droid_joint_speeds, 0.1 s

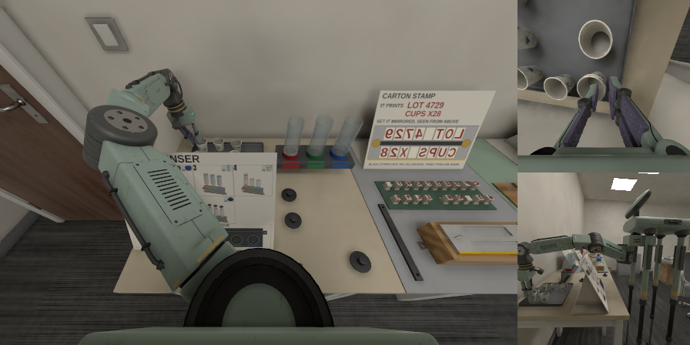R joints -50 110 122 52 -135 -80 5, 825 277 69, 1 -15 -99, -7 99 -15, 17. Torso joints 610. Base. Head 0 50. Camera 233 0 555, 64 0 -77, 0 -100 0

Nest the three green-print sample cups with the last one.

[-0.05, -0.09, -0.14, 0.03, 0.17, 0.00, -0.06, 0.86, -0.002, 0.000, 0.000, 0.00, 0.00, 0.00]
